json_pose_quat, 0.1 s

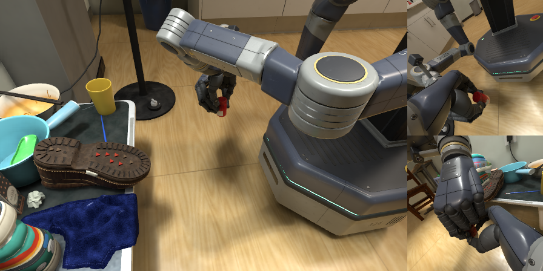R 446 -50 362, -27 79 -54, 94 33 0, 20, tips 17 28 124, 25 64 126, 6 62 125, -10 43 56, -22 42 51. L 444 -45 392, -6 4 -100, 84 54 -3, 16, tips 16 -26 124, 15 -69 125, 7 -45 63, -10 -43 56, -22 -42 51. Camera 603 472 794, -15 -68 -71, -98 18 3
{"right": {"position": [0.446, -0.050, 0.362], "rotation": [0.388, -0.509, -0.717, -0.278], "gripper": 0.020, "thumb": [0.017, 0.028, 0.124], "index": [0.025, 0.064, 0.126], "middle": [0.006, 0.062, 0.125], "ring": [-0.010, 0.043, 0.056], "little": [-0.022, 0.042, 0.051]}, "left": {"position": [0.444, -0.045, 0.392], "rotation": [0.037, -0.477, -0.878, -0.003], "gripper": 0.016, "thumb": [0.016, -0.026, 0.124], "index": [0.015, -0.069, 0.125], "middle": [0.007, -0.045, 0.063], "ring": [-0.010, -0.043, 0.056], "little": [-0.022, -0.042, 0.051]}}

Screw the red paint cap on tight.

{"right": {"rotation": [0.388, -0.508, -0.717, -0.278], "gripper": 0.005, "thumb": [0.020, 0.062, 0.110], "index": [0.021, 0.044, 0.118], "middle": [0.006, 0.047, 0.119], "little": [-0.021, 0.041, 0.051]}, "left": {"gripper": 0.019, "thumb": [0.016, -0.024, 0.124], "ring": [-0.011, -0.043, 0.056]}}
